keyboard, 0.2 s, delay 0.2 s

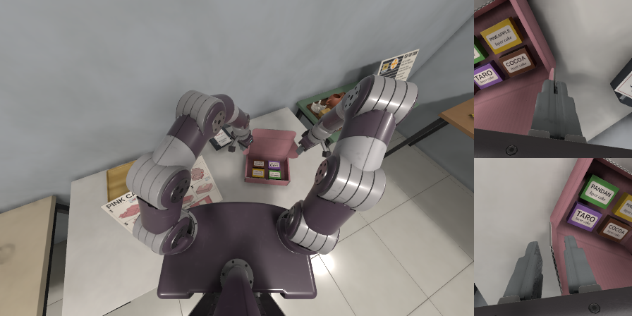R 318 656 422, -8 99 11, -87 -2 -49, 28. L 32 675 452, 10 99 10, -76 1 65, 2. Base. Head 0 60. Camera 869, 0 87 50, 100 0 0

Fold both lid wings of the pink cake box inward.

R> a14 r37 w8 i3 q4 l3 x28 L> x2
